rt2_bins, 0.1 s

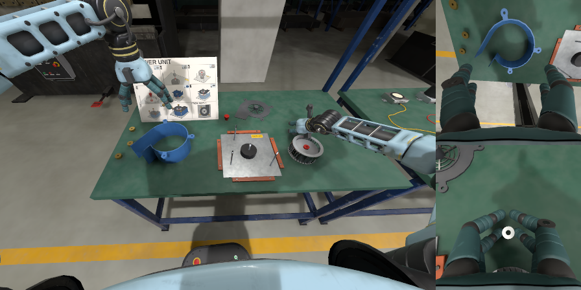R 612 -449 27, 64 -9 -76, -14 -99 0, 4, tips 19 -12 130, 19 9 129, -19 16 131, -19 -17 131. L 544 173 266, 0 0 -100, 0 -100 0, 112, tips 19 66 131, 19 -66 131, -19 -66 131, -19 66 131. Base. Head -6 51. Camera 129 -9 544, 62 -6 -78, -10 -99 0

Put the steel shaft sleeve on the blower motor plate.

0 128 128 130 128 128 128 247 128 132 127 128 122 126 128 122 126 128 134 126 128 128 128 128 128 128 0 128 128 128 128 128 128 128 128 128 128 128 128 128 128 128 128 128
